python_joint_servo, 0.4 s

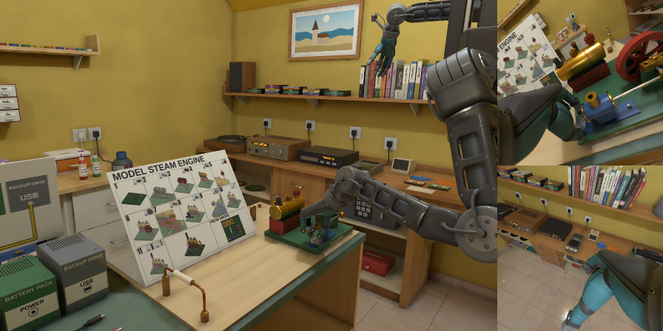R joints 2 135 11 105 -66 77 -61, 492 -417 559, 36 33 -87, 4 -94 -34, 96, tips 15 -12 123, 21 106 124, 4 106 125, -13 107 122. L joints -30 26 -8 132 -2 -65 36, 352 257 51, -1 -1 -100, -99 -15 1, 4, tips 3 -32 125, 26 -58 125, 7 -45 70, -10 -42 62. Torso joints 595. Base. Camera -122 1103 503, 64 -73 -24, -75 -66 1
right.servo_j([0.027, 2.361, 0.199, 1.824, -1.154, 1.353, -1.061])
right.gripper.move(0.096)
right.move_thumb(0.015, -0.012, 0.123)
right.move_index(0.021, 0.106, 0.124)
right.move_middle(0.004, 0.106, 0.125)
right.move_ring(-0.013, 0.107, 0.122)
left.servo_j([-0.522, 0.457, -0.147, 2.296, -0.039, -1.137, 0.621])
left.gripper.move(0.004)
left.move_thumb(0.003, -0.032, 0.125)
left.move_index(0.026, -0.058, 0.125)
left.move_middle(0.007, -0.045, 0.070)
left.move_ring(-0.010, -0.042, 0.062)
torso.move(0.595)
base.move(0.000, 0.000, 0.000)

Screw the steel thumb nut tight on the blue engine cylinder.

left.servo_j([-0.522, 0.458, -0.145, 2.294, -0.038, -1.135, 0.620])
left.gripper.move(0.008)
left.move_thumb(0.002, -0.029, 0.124)
left.move_index(0.029, -0.063, 0.125)
